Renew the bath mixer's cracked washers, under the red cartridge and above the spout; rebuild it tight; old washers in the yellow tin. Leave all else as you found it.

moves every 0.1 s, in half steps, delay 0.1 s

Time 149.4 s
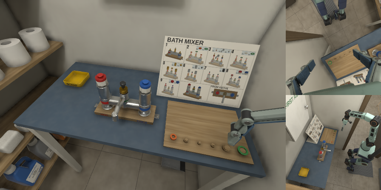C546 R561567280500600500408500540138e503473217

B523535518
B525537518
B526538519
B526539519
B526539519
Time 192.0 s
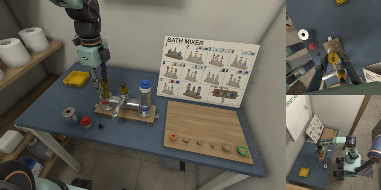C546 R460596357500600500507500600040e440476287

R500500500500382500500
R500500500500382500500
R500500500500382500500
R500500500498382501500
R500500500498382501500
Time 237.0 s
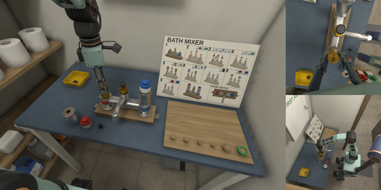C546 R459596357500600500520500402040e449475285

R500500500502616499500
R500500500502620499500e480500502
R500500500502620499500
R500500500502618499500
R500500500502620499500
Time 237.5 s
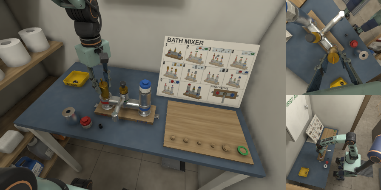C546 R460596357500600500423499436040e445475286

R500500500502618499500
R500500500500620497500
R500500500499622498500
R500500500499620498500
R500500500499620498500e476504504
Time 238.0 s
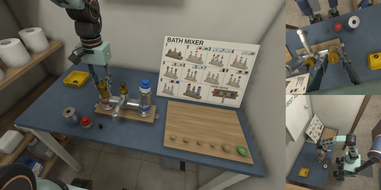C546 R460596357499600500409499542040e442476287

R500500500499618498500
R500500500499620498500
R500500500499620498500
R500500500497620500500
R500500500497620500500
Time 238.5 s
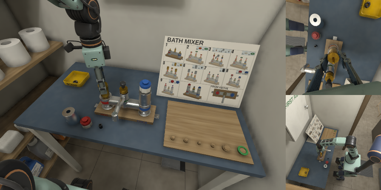C546 R460596357500600501497499600040e436477287

R500500500497620500500e468508510
R498500501498618501500
R498500501498612501500
R498500501498572501500
hold
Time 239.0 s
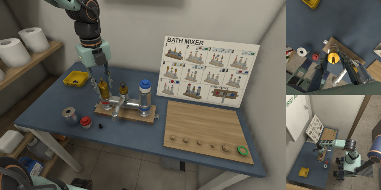C546 R460596357500600500585499552040e429478289

hold
hold
R498500501500480500513
R498500501500454500500
R500500500498422501500
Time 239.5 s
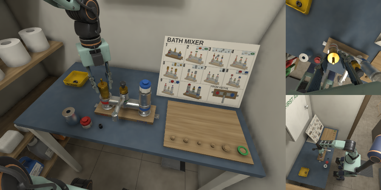C546 R460596357501600500583499556046e430478289

R502500499500396503500
R502500499501382502500
R502500499500382500500
R500500500500382500500
R500500500500382500500
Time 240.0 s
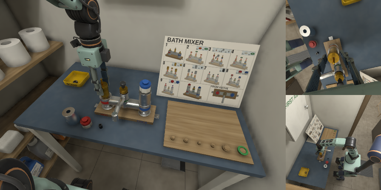C546 R460596357500600500497500600053e437476287

R500500500500380500500
R500500500500380500500
R500500500498380501500
R500500500498382501500
R498500501500380500500
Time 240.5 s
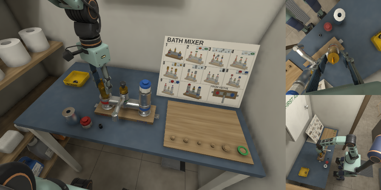C546 R460596357500600500409500542053e443476287

R500498500500380500500e509498496
R500498500500378500500
R500500500500380500500
R500500500498384501500
R500500500498382501500
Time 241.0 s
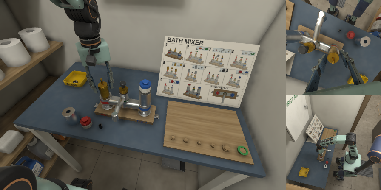C546 R460596357500600500423500436053e446475286

R500500500500380500500
R500500500500380500500
R500500500500380500500
R500502500498390501500
R500500500500430500500
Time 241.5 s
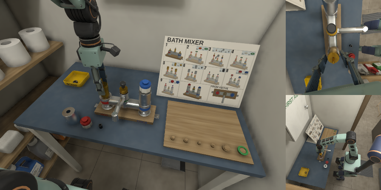C546 R459596357500600500524500403053e450475285

R500500500500476500500
hold
hold
R500500500500500500460
R500500500500500500460
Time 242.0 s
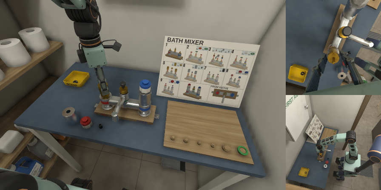C546 R459596357500600500543500410053e450475285

R500500500500500500460
R500500500500500500460
R500500500500500500490
R500500500500500500490
R500500500500508500490
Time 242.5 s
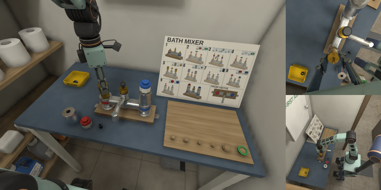C546 R459596357500600500543500410041e450475285

R500500500500550500500
R500500500500596500500
R500500500500616500500
R500500500502618499500
R500500500502622499500e478500500
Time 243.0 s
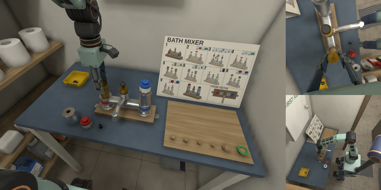C546 R459596357500600500465500406040e448475286

R500500500502620499500
R500500500502618499500
R500500500502620499500
R500500500500618497500
R500500500500620497500
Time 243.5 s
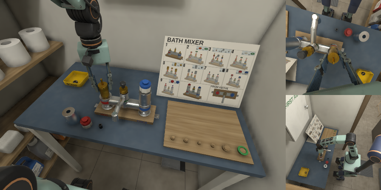C546 R460596357499600500402499480040e445476286

R500500500500620497500
R500500500499618498500
R500500500499620498500
R500500500499618498500e473504504
R500500500499620498500
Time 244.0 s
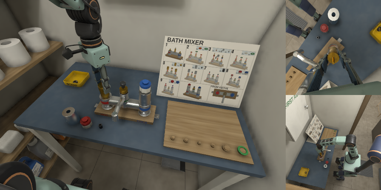C546 R460596357499600501448499586040e439476287

R500500500499622498500
R500500500497622500500
R500500500497620500500
R498500501497620500500
R498500501497612500500
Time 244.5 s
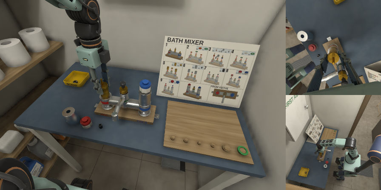C546 R460596357500600501555499583040e433477288

R498500501498570501500
R500500500498524501500
hold
hold
R498500501501480502513
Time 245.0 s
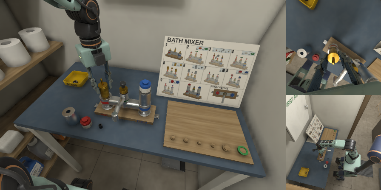C546 R460596357501600500578499562040e431478289

R500500500501456502500
R502500499498424501500
R502500499498394501500
R500500500500382500500
R500500500500382500500
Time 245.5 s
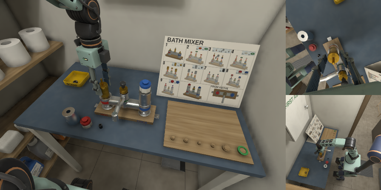C546 R460596357500600500513500599054e436477288

R500500500500382500500e513496498
R500500500500380500500
R500500500500382500500
R500500500500382500500
R500500500498380501500
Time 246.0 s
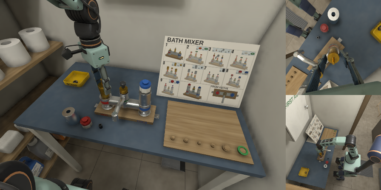C546 R460597357500600500423500564054e440476287

R500500500498382501500
R498500501500380500500
R500500500500380500500
R500500500500382500500
R501500502498380501500
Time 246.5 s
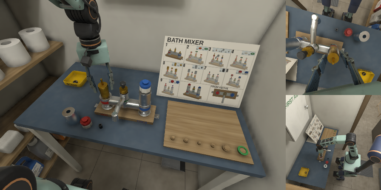C546 R460597357500600500414500449054e445475286

R500500500498380501500
R500500500500380500500
R500498500501380502500
R500498500500380500500
R500500500500380500500
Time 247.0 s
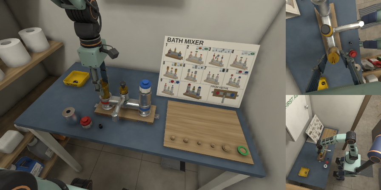C546 R460596357500600500508500400054e450475285

R500502500500388500500
R500500500500430500500
R500500500500474500500
hold
hold
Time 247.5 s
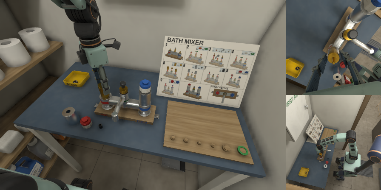C546 R459596357500600500558500419054e451475285

R500500500500502500460
R500500500500500500460
R500500500500500500460
R500500500500500500460
hold
hold
